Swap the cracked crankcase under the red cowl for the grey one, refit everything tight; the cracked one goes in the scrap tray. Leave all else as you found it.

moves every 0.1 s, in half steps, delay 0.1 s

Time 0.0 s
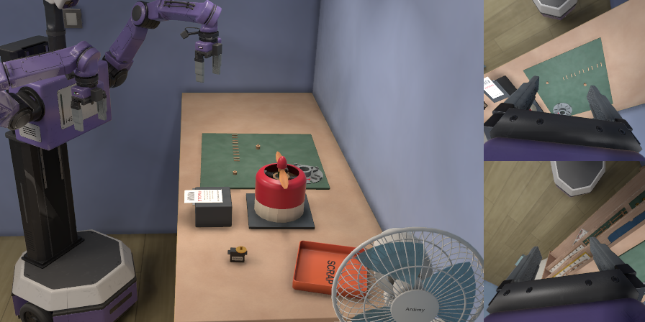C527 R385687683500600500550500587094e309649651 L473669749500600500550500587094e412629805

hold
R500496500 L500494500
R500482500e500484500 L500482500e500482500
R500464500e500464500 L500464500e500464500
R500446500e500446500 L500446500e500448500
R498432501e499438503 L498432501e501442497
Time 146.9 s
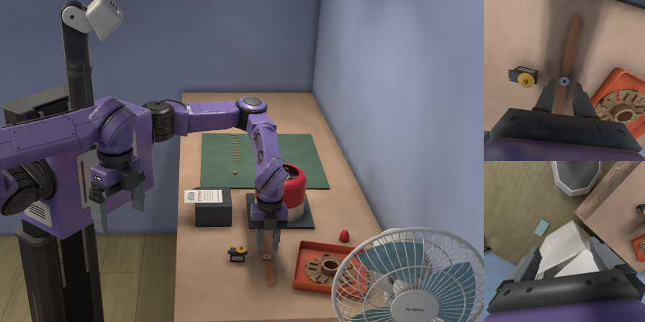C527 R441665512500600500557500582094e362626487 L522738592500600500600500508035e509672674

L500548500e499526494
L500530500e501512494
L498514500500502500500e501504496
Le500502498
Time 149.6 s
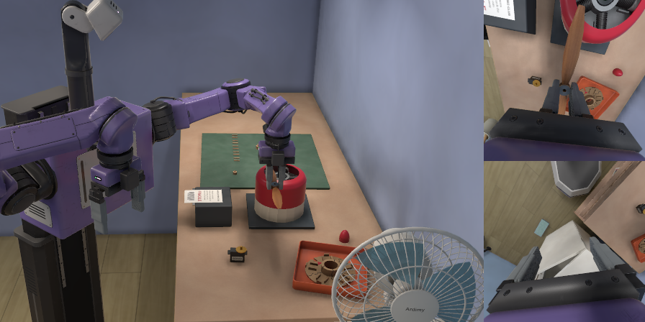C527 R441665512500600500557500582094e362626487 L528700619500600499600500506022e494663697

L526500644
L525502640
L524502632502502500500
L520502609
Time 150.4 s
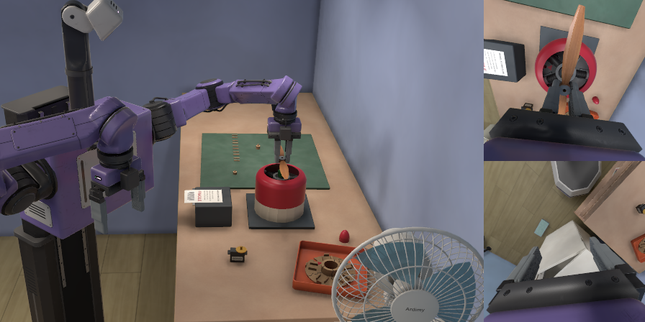C527 R441665512500600500557500582094e362626487 L534699654500600500600500504022e477670711

L502500502
hold
hold
hold
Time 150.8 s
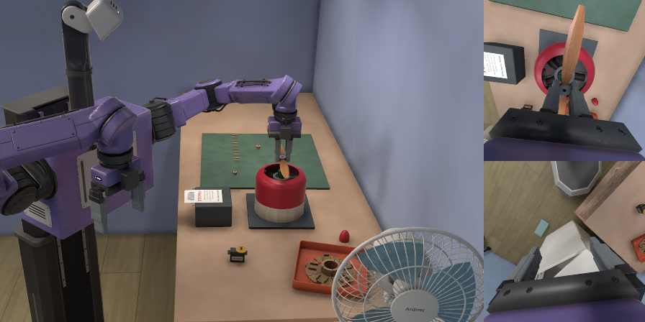C527 R441665512500600500557500582094e362626487 L534700655500600500600500504022e477670711

L500502500
L500506500
L500510500
L500514500
L500514500
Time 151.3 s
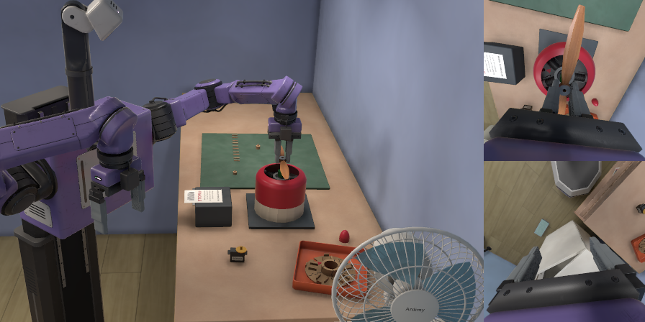C527 R441665512500600500557500582094e362626487 L534701655500600500600500504022e477670711

L500514500
L500514500
L500516500
L500516500
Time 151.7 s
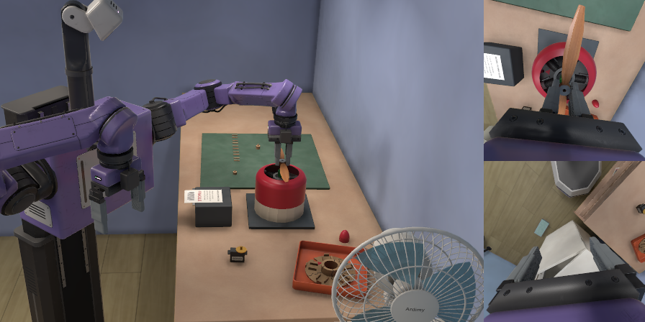C527 R441665512500600500557500582094e362626487 L534703655500600500600500504022e476670711

L500514500
L500514500
L498514500
L498516500
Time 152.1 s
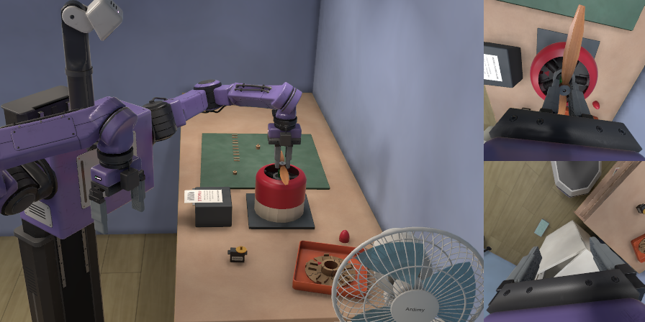C527 R441664512500600500557500582094e362626487 L534705655501600500600499504022e476671711

L500500500 B500500500
hold
hold
hold
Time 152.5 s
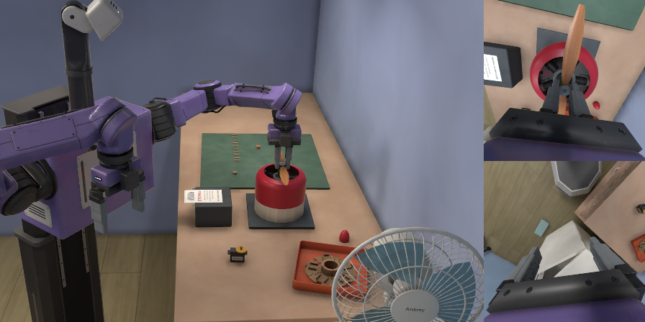C527 R441665512500600500557500582094e362626487 L534705655500600500600500504022e476671711

hold
hold
hold
L500502500
L500504498
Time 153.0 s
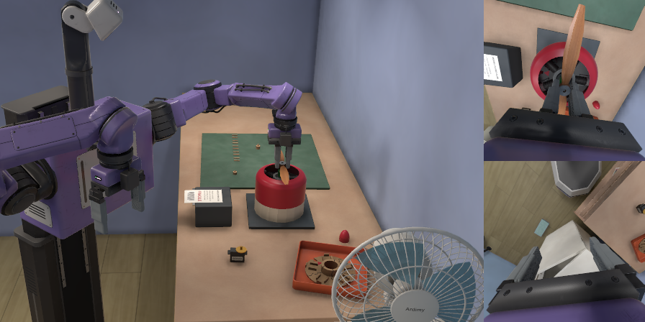C527 R441665512500600500557500582094e362626487 L534705655500600500600500504022e476671711

L502504500
L502502502
L499502504
hold
L497502504
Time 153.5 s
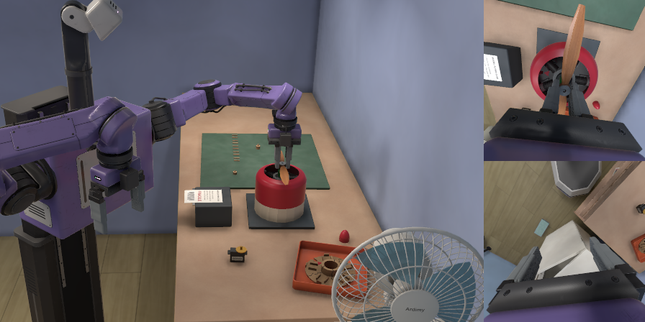C527 R441665512500600500557500582094e362626487 L534705655500600500600500504022e475671712

L496502501
hold
L496500497
L498500498
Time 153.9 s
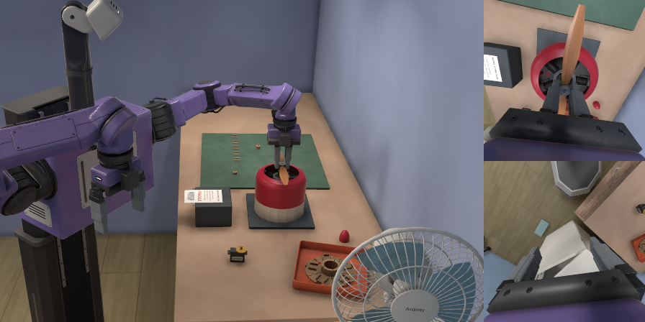C527 R441665512500600500557500582094e362626487 L534705655500600500600500504022e475671712

L501500496
L502500498
hold
hold
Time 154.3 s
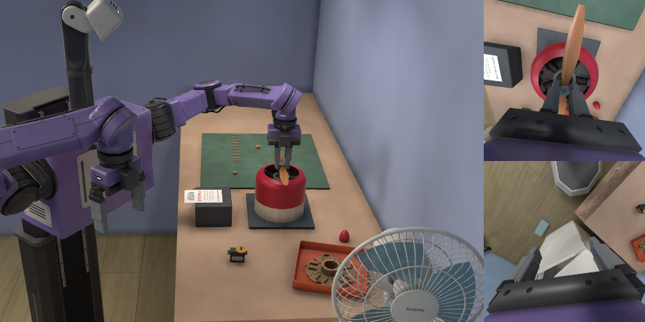C527 R441665512500600500557500582094e362626487 L534706655500600500600500504022e476671711

L500500502
hold
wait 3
L500504500
L500508500
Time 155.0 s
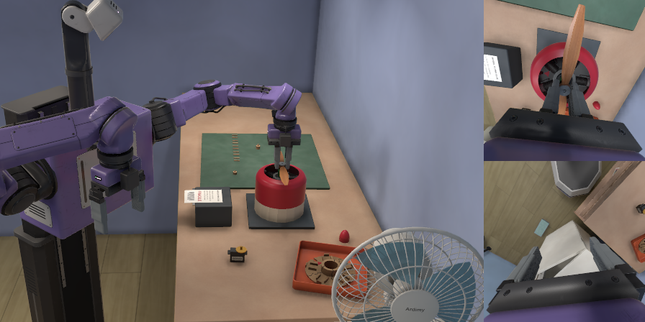C527 R441665512500600500557500582094e362626487 L534706655500600500600500504022e475671712

L500512500
L498512500
L498510500
hold
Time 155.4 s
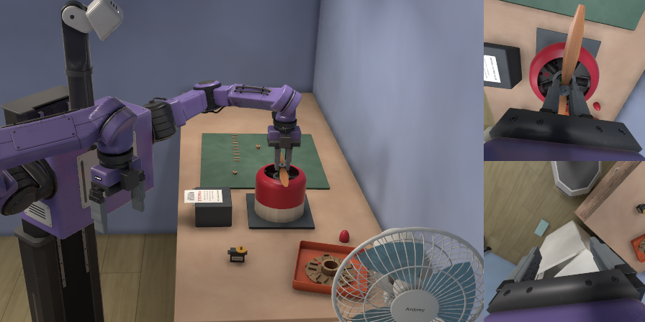C527 R441665512500600500557500582094e362626487 L534707655500600500600500504022e475671712

hold
hold
hold
L500500500500500500512
hold
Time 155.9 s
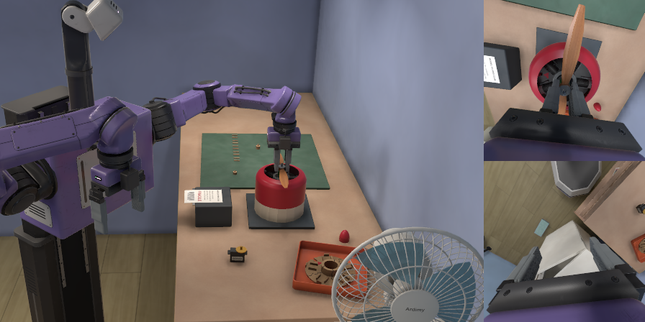C527 R441665512500600500557500582094e362626487 L534708655500600500600500504022e475671712

hold
hold
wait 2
L500480500
L500462500500498500500
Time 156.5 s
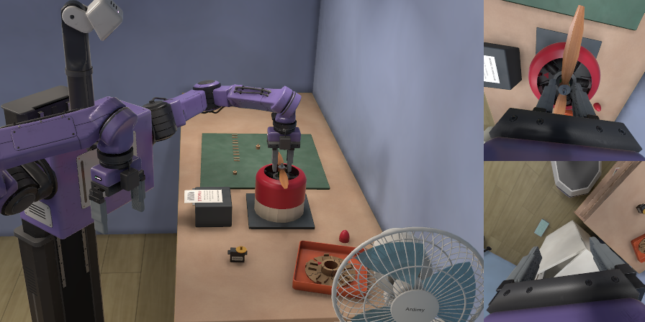C527 R441665512500600500557500582094e362626487 L534707655500600500600500504034e475671712

L507446495500494500500
L517444487500486500500
L542454467500472500500
L568468447500460500509
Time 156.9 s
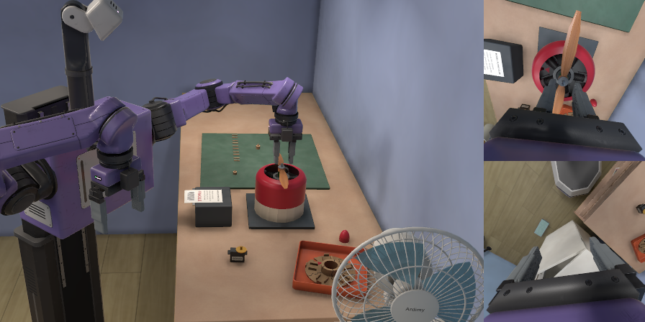C527 R441665512500600500557500582094e362626487 L536699653500600500599500511034e479669710

L591484429500448500500
L603496418500444500500
L608506415500440500500
L608514413500440498500
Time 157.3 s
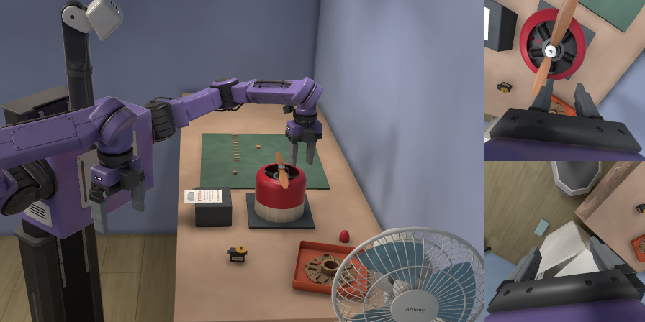C527 R441665512500600500557500582094e362626487 L551697641499600500592501539043e494663698

L608526415500438498500
L605538419500438498500
L598558424500438498500e560500399
L589576430501438496500
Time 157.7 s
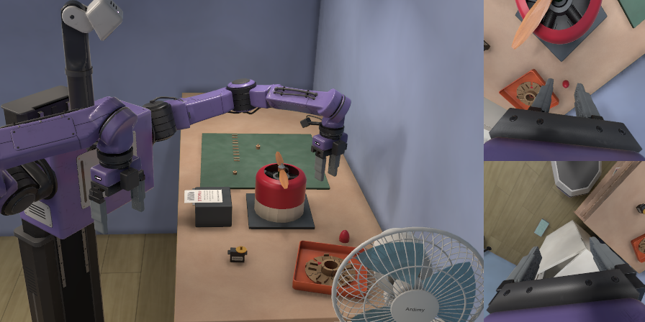C527 R441665512500600500557500582094e362626487 L568702628499600500574501567043e505660682

L575598442501440496500
L561612454499440496500
L542622471498442498500
L527620482498444498500
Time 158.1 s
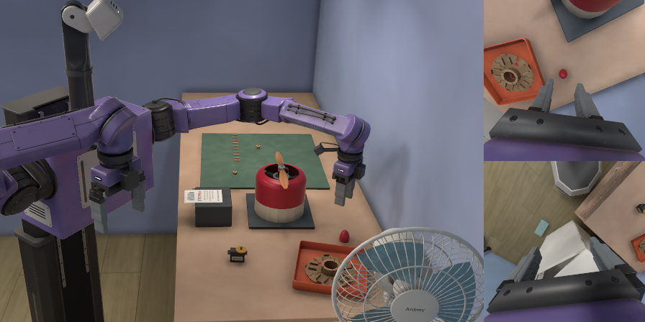C527 R441665512500600500557500582094e362626487 L579719620499600500548500588043e511664669

L515604493500454498500e507534481
L507578497500466498500e502530488
L502548500500480498500
hold
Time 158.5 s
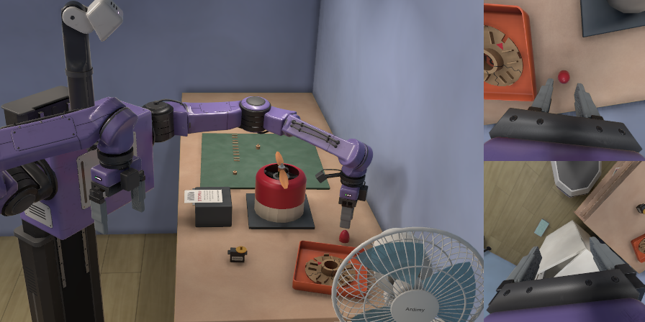C527 R441665512500600500557500582094e362626487 L580733619499600500528500596043e512668666

hold
L500502500
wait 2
L500516500
L500530500
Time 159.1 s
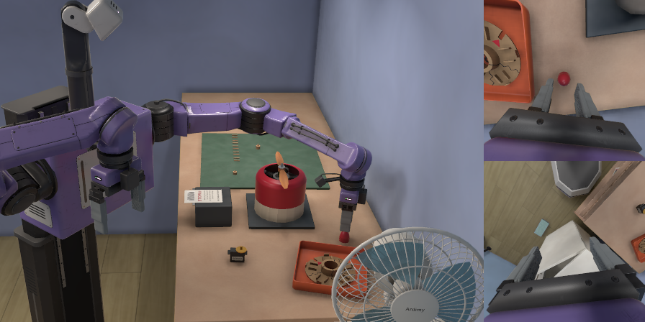C527 R441665512500600500557500582094e362626487 L580734619500600500526500596043e512669666

L500550500
L500558498
L500554500
L500540500
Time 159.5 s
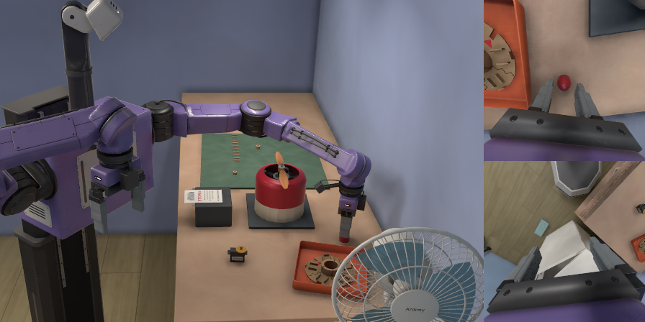C527 R441665512500600500557500582094e362626487 L580741619500600500527500596043e512671665

L500524500
hold
hold
hold
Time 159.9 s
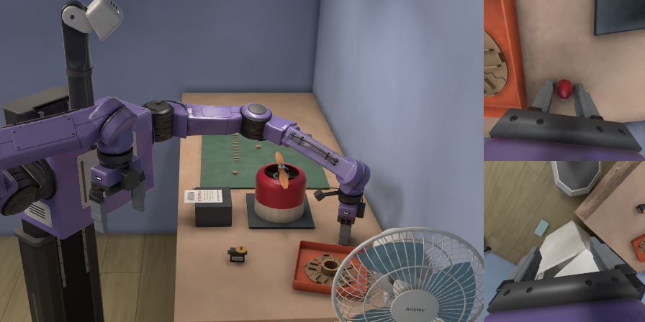C527 R441665512500600500557500582094e362626487 L581745619500600500526500596043e512672664

L500500500500500500481
hold
hold
hold
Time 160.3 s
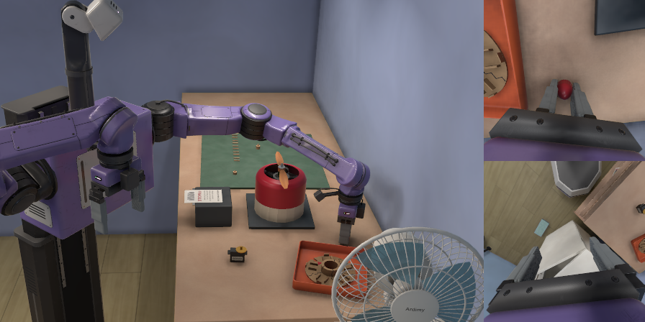C527 R441665512500600500557500582094e362626487 L581745619500600500526500596028e512672664

hold
L498500500500500500495
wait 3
L500478500500494500500
L500452500500486500500
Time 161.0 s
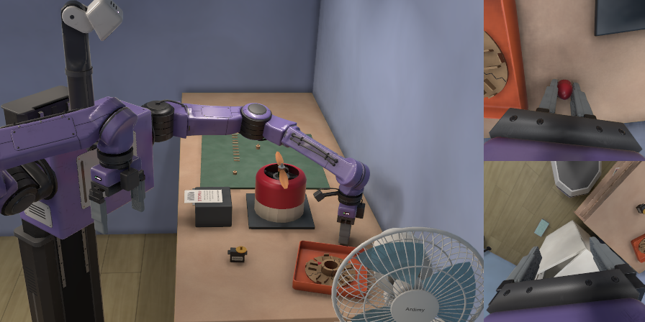C527 R441665512500600500557500582094e362626487 L580745619500600500526500597028e512672664

L500414500500470500500e495472515
L498384502500456500500
L491364507500446500500
L481358515500440500500
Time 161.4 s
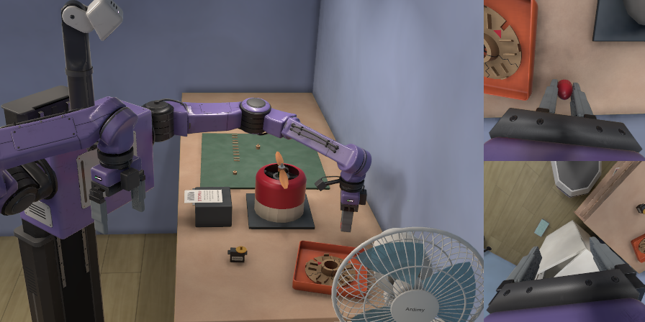C527 R441665512500600500557500582094e362626487 L580729619500600500506500600028e512667667

L465362528500438500500
L448370542500436500500e472458566
L427388558500436502500e459470586
L411408570500436502500e448488599
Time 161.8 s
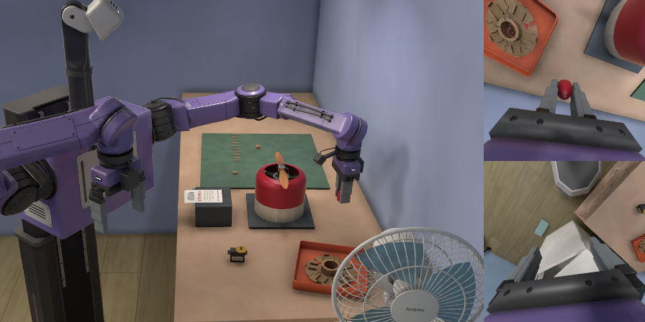C527 R441665512500600500557500582094e362626487 L573708624501600500472501596028e508659677

L397434582500436502500
L388456586502436502500
L383472589502438502500
L381482591502438502500
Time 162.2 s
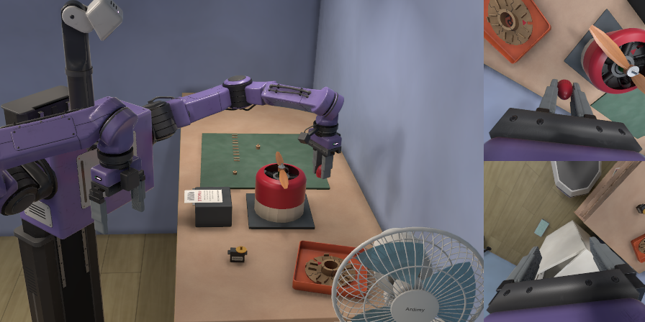C527 R441665512500600500557500582094e362626487 L557699637501600500441501581028e497660694

L383488589500438502500
L388494586500440502500
L409502571499450504500
L432508553501464504500
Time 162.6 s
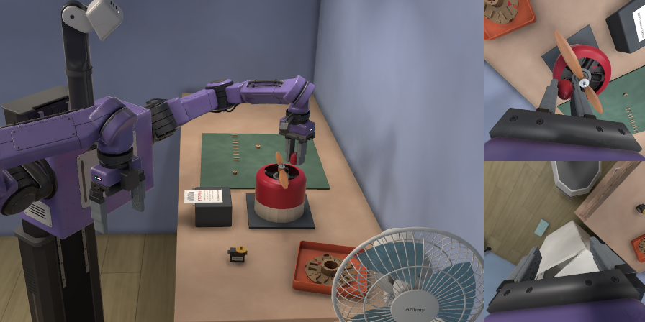C527 R441665512500600500557500582094e362626487 L539697651501600499418501557028e483670707

L460508532502478502500
hold
hold
hold
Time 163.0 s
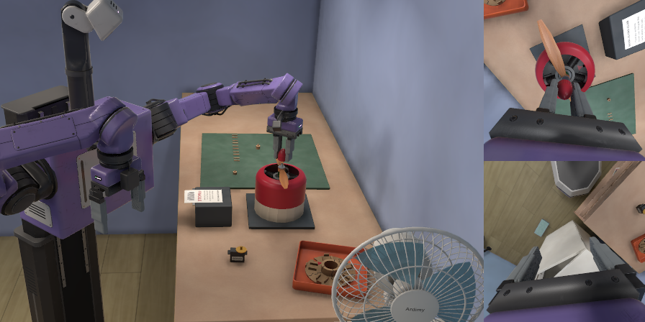C527 R441665512500600500557500582094e362626487 L534698655501600500413500549028e478673710

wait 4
L500502500
hold
hold
hold
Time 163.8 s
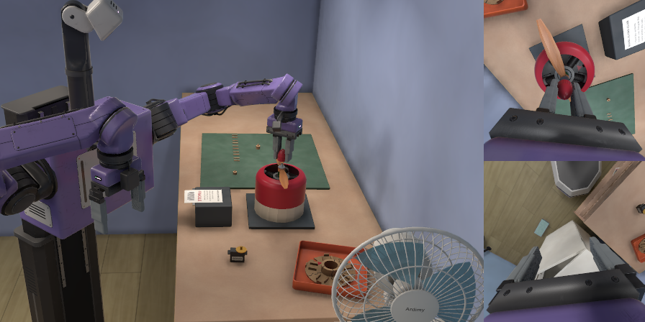C527 R441665512500600500557500582094e362626487 L534699655500600500413500549028e478673710

L500510500
L500522500
L500526500
L502524500
L500518500
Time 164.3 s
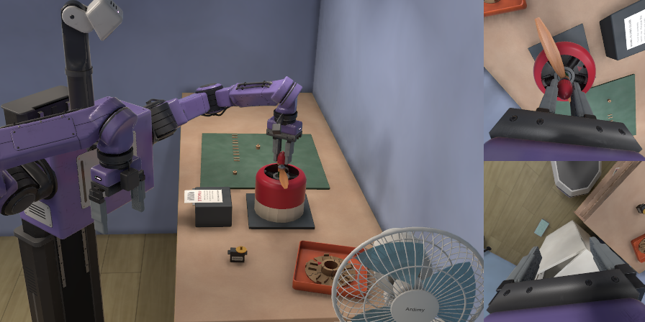C527 R441665512500600500557500582094e362626487 L534702655500600500413500549028e477674710

L500514500
hold
L500506500
hold
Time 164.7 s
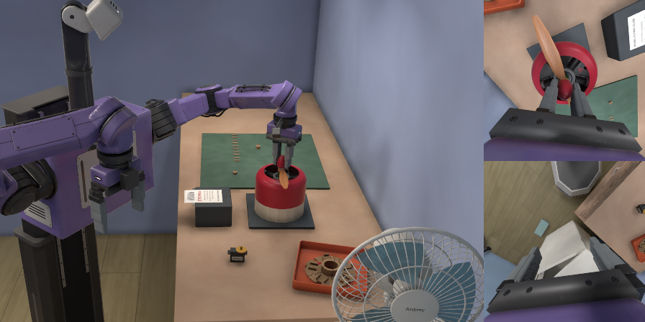C527 R441665512500600500557500582094e362626487 L534704655500600500413500549028e477674711

hold
hold
L500504500500546500500
L500504500500592500500
L500504500500630500500
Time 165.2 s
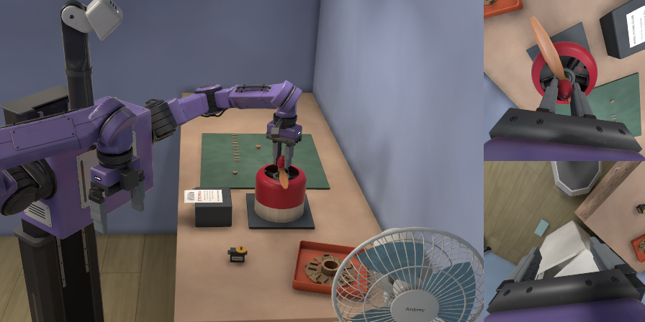C527 R441665512500600500557500582094e362626487 L534704655500600500423500564028e477674710

L500504500500646500500
L500504500500650500500
L500504500500652500500
L500504500500652500500
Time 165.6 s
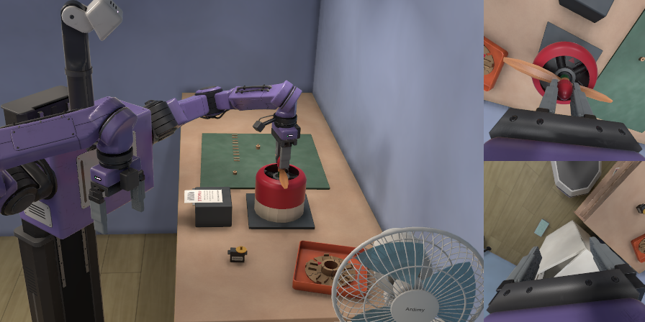C527 R441665512500600500557500582094e362626487 L534704655500600500492500600028e477676710

L500504500500652500500
L500504500500652500500
L500504500500652500500
L500504500500652500500
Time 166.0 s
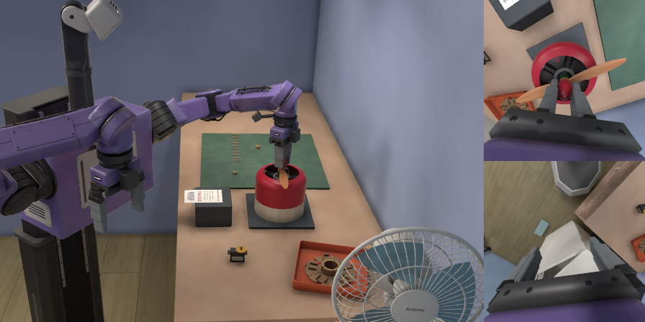C527 R441665512500600500557500582094e362626487 L534704655500600500568500573028e478678710

L502504500502652500500
L502504500502652500500
L502504502500652500500
L502504502500652500500e500510498
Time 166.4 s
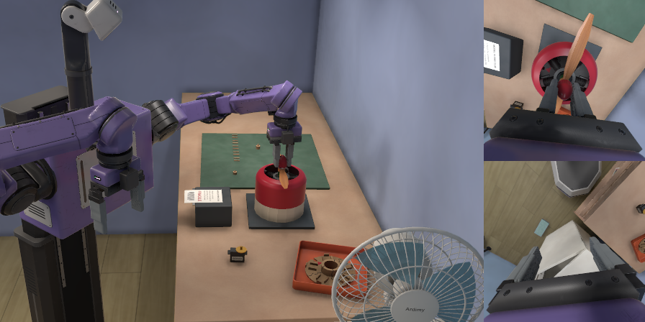C527 R440665512500600500557500582094e362626487 L534704655500600500600500500028e478680709

L502504502500654500500
L502504502500654500500e500500500
L502504502500652500500
L502504500500652500500e498500502
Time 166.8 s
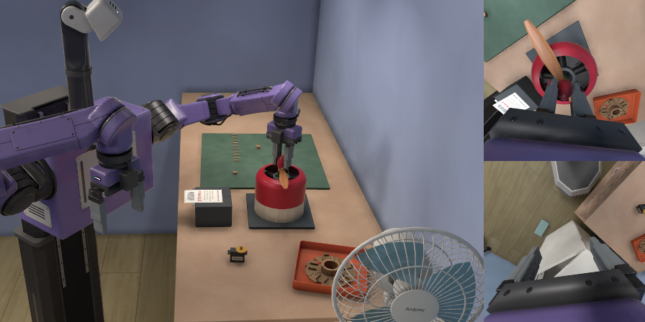C527 R440665512500600500557500582094e362626487 L534704655500600500567500426028e478681709

L502504500500652500500e498500502
L502504500500652500500
L502504500500652500500e498502502
L502504500500652500500e498500502
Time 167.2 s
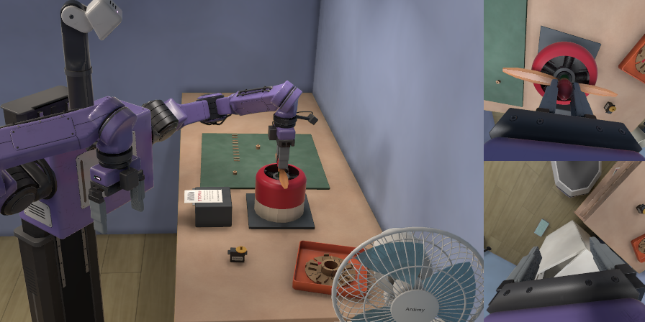C527 R440665512500600500557500582094e362626487 L534704655500600500491500400028e478681708

L502504500500652500500
L502504500500652500500e498502502
L502504500500652500500
L502504500500654500500
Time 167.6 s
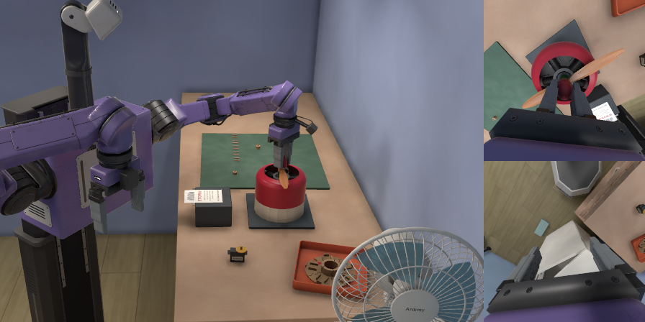C527 R440665512500600500557500582094e362626487 L534704655500600500421500439028e478681709

L502504500500646500500
L502504500500608500500
hold
hold
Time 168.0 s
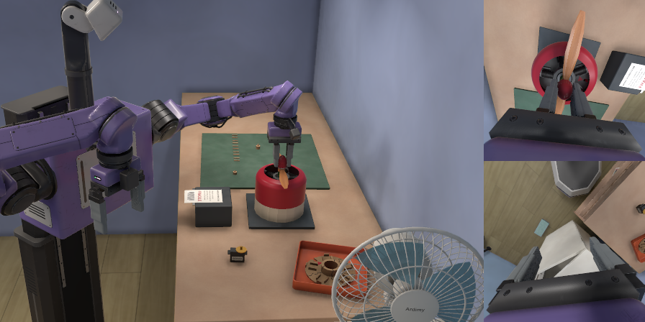C527 R440665512500600500557500582094e362626487 L534704655500600500400500499028e479683708

hold
hold
hold
L502502500500500500510
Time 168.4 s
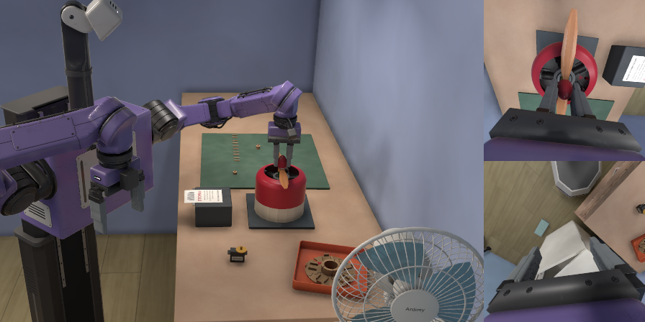C527 R440665512500600500557500582094e362626487 L534704655500600500400500503028e479683708

L502500500500494500500
L500498500500454500500
L498496500500410500500
L498498500500374500500
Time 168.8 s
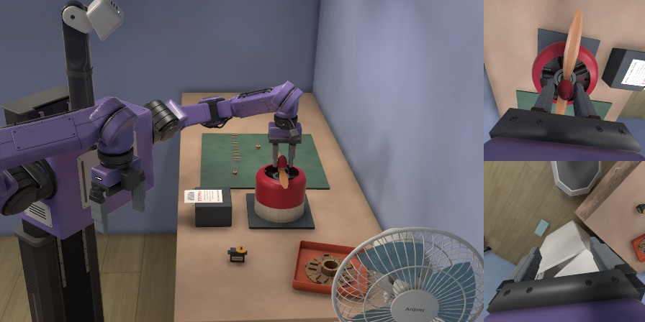C527 R441665512500600500557500582094e362626487 L534704655500600500401500484038e479682708

L500498498500358500500
L502500498500352500500
L500500500500350498500
L500500500500350498500
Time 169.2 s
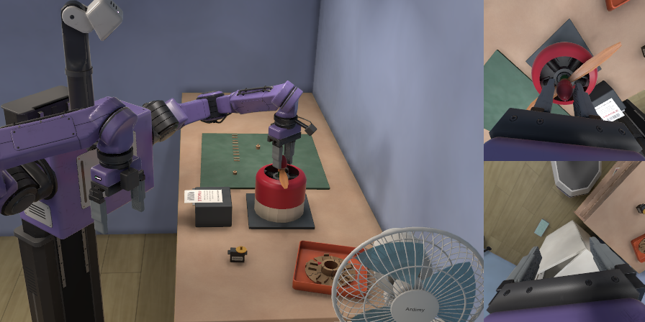C527 R441665512500600500557500582094e362626487 L534704655500600500442500418038e478678709

L498500500500350498500
L500500500500350500500
L500500500500350500500
L500500500500350500500
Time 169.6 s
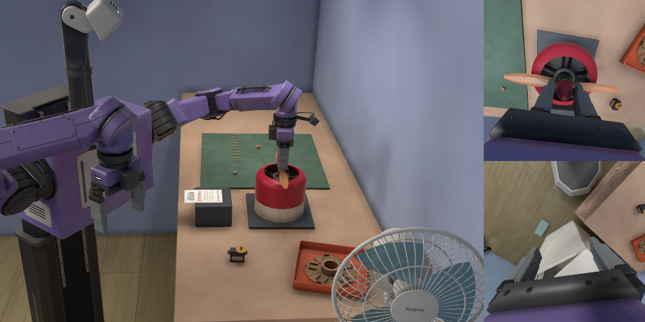C527 R441665512500600500557500582094e362626487 L534704655500600500521500402038e477676710

L500500500500350500500
L500500500500348500500
L500500500500348500500
L500500500500348500500
